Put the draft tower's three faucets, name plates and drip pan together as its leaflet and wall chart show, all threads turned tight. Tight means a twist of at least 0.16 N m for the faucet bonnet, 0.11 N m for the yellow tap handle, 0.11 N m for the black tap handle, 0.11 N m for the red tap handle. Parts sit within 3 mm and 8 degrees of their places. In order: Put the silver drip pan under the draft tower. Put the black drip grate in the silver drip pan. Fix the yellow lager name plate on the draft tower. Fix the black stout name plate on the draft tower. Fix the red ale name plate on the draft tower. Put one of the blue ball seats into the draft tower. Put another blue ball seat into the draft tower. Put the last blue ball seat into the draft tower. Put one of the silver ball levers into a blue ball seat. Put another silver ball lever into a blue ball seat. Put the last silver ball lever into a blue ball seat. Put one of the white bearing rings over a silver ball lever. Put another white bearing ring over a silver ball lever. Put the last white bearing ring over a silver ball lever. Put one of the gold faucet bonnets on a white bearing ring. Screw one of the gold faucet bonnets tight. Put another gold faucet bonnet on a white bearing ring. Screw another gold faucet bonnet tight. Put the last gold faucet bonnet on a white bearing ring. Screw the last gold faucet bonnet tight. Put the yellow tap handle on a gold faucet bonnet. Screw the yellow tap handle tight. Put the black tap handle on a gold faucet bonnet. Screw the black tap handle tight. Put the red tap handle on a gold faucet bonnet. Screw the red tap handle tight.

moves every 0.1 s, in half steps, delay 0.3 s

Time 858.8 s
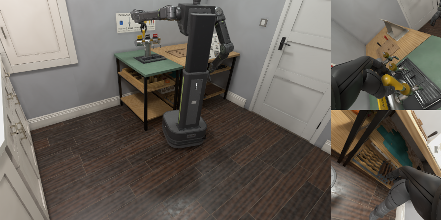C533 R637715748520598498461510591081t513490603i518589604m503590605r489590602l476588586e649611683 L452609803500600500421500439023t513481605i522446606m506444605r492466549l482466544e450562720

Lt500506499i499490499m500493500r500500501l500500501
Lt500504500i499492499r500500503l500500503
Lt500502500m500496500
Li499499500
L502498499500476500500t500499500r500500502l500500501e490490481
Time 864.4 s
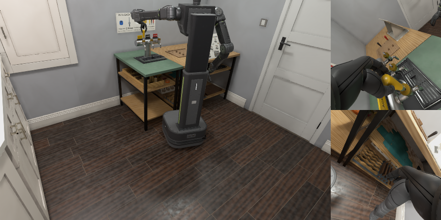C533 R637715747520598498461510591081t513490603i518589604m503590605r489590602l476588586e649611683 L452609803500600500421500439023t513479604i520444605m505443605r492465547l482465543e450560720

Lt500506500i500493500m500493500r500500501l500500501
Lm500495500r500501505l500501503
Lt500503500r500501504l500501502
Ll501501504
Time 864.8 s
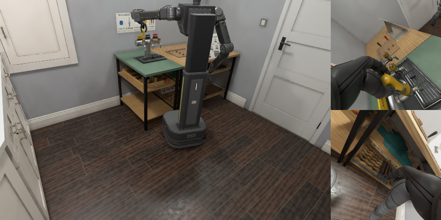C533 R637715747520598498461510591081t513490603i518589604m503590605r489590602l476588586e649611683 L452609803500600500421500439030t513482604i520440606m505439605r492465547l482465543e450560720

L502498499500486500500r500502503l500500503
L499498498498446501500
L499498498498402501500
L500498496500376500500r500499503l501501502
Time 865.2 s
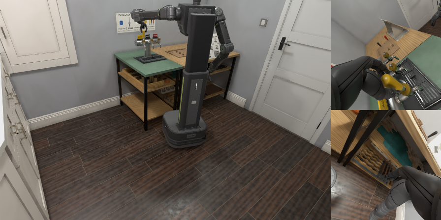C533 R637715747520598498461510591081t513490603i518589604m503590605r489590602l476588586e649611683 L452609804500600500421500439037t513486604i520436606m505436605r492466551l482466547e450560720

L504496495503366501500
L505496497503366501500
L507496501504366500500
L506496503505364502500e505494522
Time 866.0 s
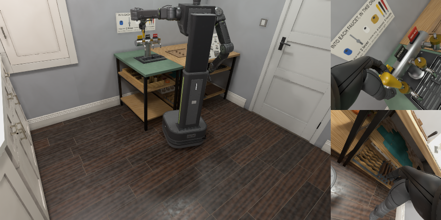C533 R637715747520598498461510591081t513490603i518589604m503590605r489590602l476588586e649611683 L452609803501600498549498413037t513486604i520436606m505436605r492466556l482467550e446556710

hold
hold
hold
hold
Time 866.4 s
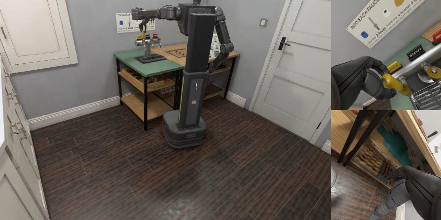C533 R637715748520598498461510591081t513490603i518589604m503590605r489590602l476588586e649611683 L452609803501600500568500427037t513486604i520436606m505436605r492466556l482467550e447557713

hold
L504500498
hold
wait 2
L502498499t500497500i500504500m500503500
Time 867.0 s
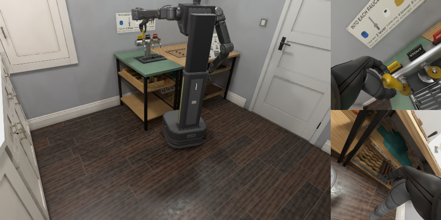C533 R637715748520598498461510591081t513490603i518589604m503590605r489590602l476588586e649611683 L452609804500600500568500427037t513486604i520436606m505436605r492466556l482467550e447557713

L503498501t500495500i500506500m500505500
Li500506500m500505500
L503498501t499496500i500506500m500505500
Lt499496500i500506500m500505500
L502498499500508500500t500496500i500506500m500505500
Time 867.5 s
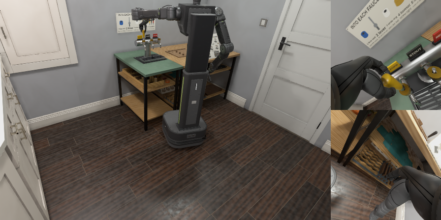C533 R637715748520598498461510591081t513490603i518589604m503590605r489590602l476588586e649611683 L452609804500600500568500427028t513482604i520441606m505440605r492466556l482467550e447557714

L501500497498546501500t500498499i499502499m500501499
L502500495498590501500t501489497i499505498m500504498r500500499l500500499
L501500493500622500500t501481495i498509497m500507497r500500497l500500498
L501498493502634499500t501477492i498512496m500510496
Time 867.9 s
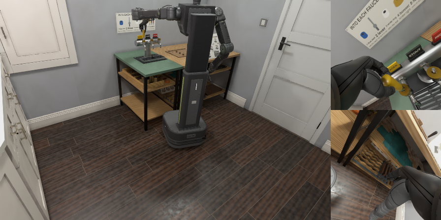C533 R637715748520598498461510591081t513490603i518589604m503590605r489590602l476588586e649611683 L452609804500600500563499422024t513481605i521445606m505444606r492466556l482467550e447557713

L498498496504636498500t501478493r500500497l501500498
L497498499504634498500t501478493l501500498
L501496502504636498500i498512496r500500498
L503498501504638495500r500500498l500500498e528518583
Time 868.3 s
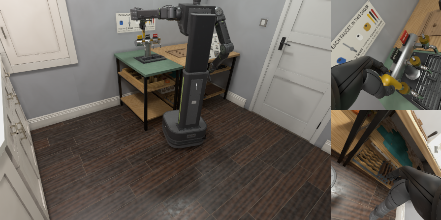C533 R637715747520598498461510591081t513490603i518589604m503590605r489590602l476588586e649611683 L453609803500600497504497400021t513479604i520445605m505444605r492466553l482467548e445556707

L505496502504606495500
L505496502504562495500r500500498l500500498
hold
L505496497500508500500
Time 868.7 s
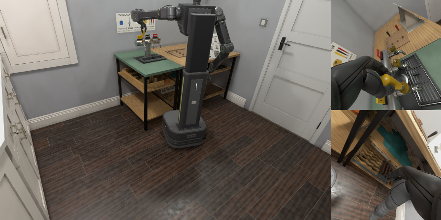C533 R637715747520598498461510591081t513490603i518589604m503590605r489590602l476588586e649611683 L452609803499600499433498426021t513479604i520445605m505445605r492467551l483467546e447559714

Lt500478493r500499499l500499499
hold
Lt500486496i499507498m500506498
Lt501498500i500501500m500501500r500501500l500501500
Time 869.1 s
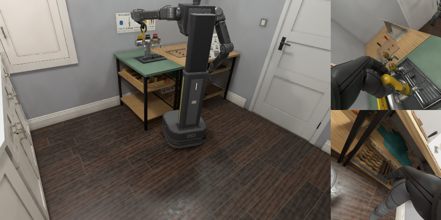C533 R637715747520598498461510591081t513490603i518589604m503590605r490590602l476588586e649611683 L452609803500600500421500439021t513479604i520445605m505444605r492467549l482467544e450560720

Lt501501500i500499500m500499500r500501501
Lt500501500i500499500m500499500
Lt500501500i500498500m500498500
Lt500502500i500498500m500497500
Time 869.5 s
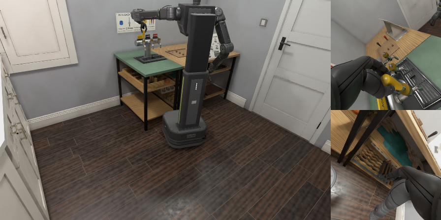C533 R637715747520598498461510591081t513490603i518589604m503590605r489590602l476588586e649611683 L452609803500600500421500439024t513480605i520444606m505444605r492467549l482467544e450560720

Lt500506500i500493500m500494500r500500501l500500501
Lt500504500r500500503l500499503
Lt499503500l500500503
Lt499500500
L501498497500482500500m500499500r499499503l500501503
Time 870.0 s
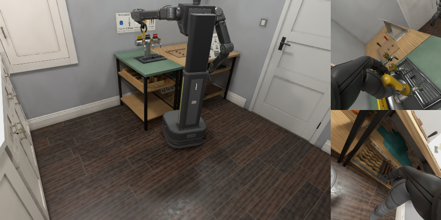C533 R637715747520598498461510591081t513490603i518589604m503590605r489590602l476588586e649611683 L452609803500600500421500439031t513483605i520441606m505440605r492467550l482467544e450560720

L499500498500440500500r499499503l500500503
L498500496499398503500r500500502l500500501
L501498497501374502500r500500501l500500501
L503496496503366501500
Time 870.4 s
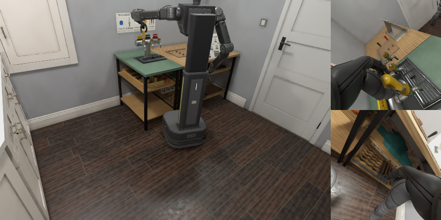C533 R637715748520598498461510591081t513490603i518589604m503590605r489590602l476588586e649611683 L452609803500600500422500438037t513486605i520436606m505436605r492467553l482467547e449560720

L506496499504366500500
L507494501504366500500e497484495
L506494503504362500500
L502494504505370502500
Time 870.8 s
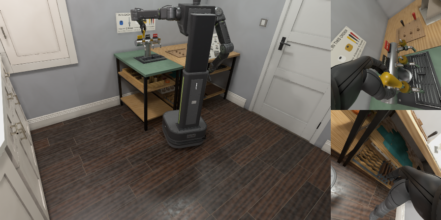C533 R637715747520598498461510591081t513490603i518589604m503590605r489590602l476588586e649611683 L451610803499600497476497403037t512485605i520436606m505436605r492466555l482467550e446557709

L499494503505408504500
L500494500
hold
hold
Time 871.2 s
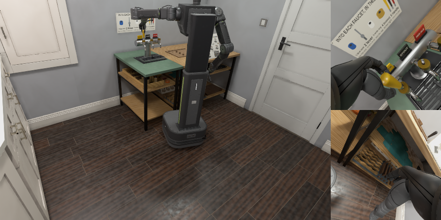C533 R637715748520598498461510591081t513490603i518589604m503590605r489590602l476588586e649611683 L452609803502600499558498418037t512485605i520436606m505436605r492466555l482467550e446556712

L501498497500498500500
hold
hold
Lt500499500i500501500m500501500
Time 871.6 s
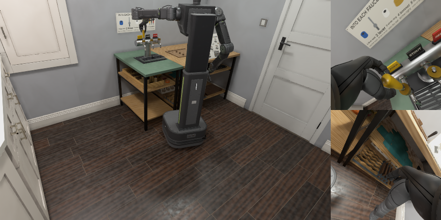C533 R637715747520598498461510591081t513490603i518589604m503590605r489590602l476588586e649611683 L452609803500600500568500427037t512485605i520436606m505436605r492466555l482467550e447556713

L503498501t500495500i500506500m500505500
hold
Lt500495500i500506500m500505500
Lt500496500i500506500m500505500
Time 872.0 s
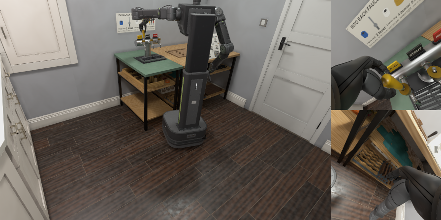C533 R637715748520598498461510591081t513490603i518589604m503590605r490590602l476588586e649611683 L452609803500600500568500427036t512485605i520437606m505436605r492466555l482467550e447556713

Lt500496500i500506500m500505500
L504498498500508500500t500501500i500501500m500506500
L504500498500546500500t501494499i499504499m500502499
L503500496500590500500t501484496i499507498m500505498r500500498l501499499
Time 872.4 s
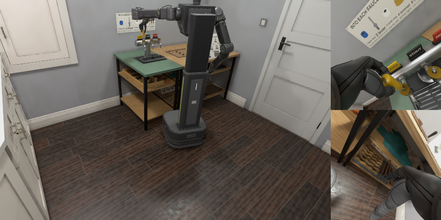C533 R637715748520598498461510591081t513490603i518589604m503590605r489590602l476588586e649611683 L452609804500600500568500427025t512481605i520444606m505443606r492466555l482467550e447556714

L502500495500622500500t502476492i498511496m500507496l501500498
L501498493502634499500t501476492i498512496m500509496r500500497l501500498
L500498496502636499500l501500498
L498498501504634498500t501478493r500500498l501500498
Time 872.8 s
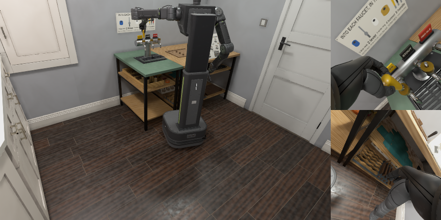C533 R637715748520598498461510591081t513490603i518589604m503590605r489590602l476588586e649611683 L453609804500600498543498410022t513480605i520445606m505445605r492466554l482467549e446556711

L499498503504638498500r500500498l500500498e517516554
L504498503504638495500r500500498l500500498
L505496502504606495500
L506496499504562495500r500500498l500500498
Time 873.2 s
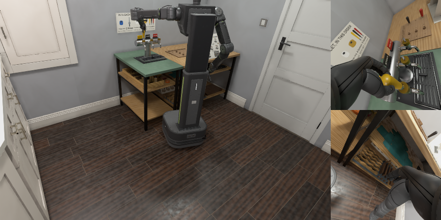C533 R637715747520598498461510591081t513490603i518589604m503590605r489590602l476588586e649611683 L452609803499600498466497406022t513479604i520445606m506445605r492466552l483467547e445556709

hold
hold
hold
Lt500478492r500499499l500499499
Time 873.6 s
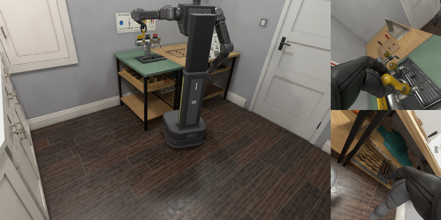C533 R637715748520598498461510591081t513490603i518589604m503590605r489590602l476588586e649612683 L452609804500600500422500438022t513479604i520445606m506444605r492467549l482467544e449559719

Lt500486496i499508498m499506498l500499500
Lt500498500i500501500m500501500r500500501l500500501
Lt501501500i500499500m500499500r500501501l500501501
Lt501501500i500498500m501499500l500501500
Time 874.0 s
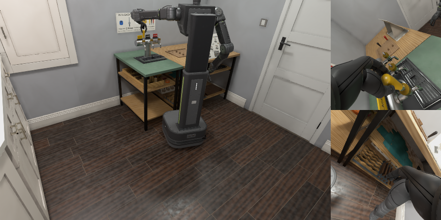C533 R637715747520598498461510591081t513490603i518589604m503590605r489590602l476588586e649611683 L452609803500600500421500439022t513479604i520445606m506444605r492466548l482466543e449559720

L502498499t500501500i500498500m500498500
Lt500502500i500498500m500497500
Lt500506500i500493500m500493500r500500501l501500501
Lt499505500r500500503
Lt499503500i500496500m500497500l500500503
